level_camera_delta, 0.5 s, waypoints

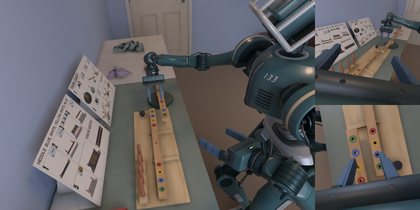R -64 653 1003, 5 87 -48, -100 0 -10, 49. L 138 478 502, -61 7 79, 78 25 58, 110. Base. Camera 786, -5 57 82, 100 8 0

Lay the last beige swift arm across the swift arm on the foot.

R491567323503500501500 B500500500
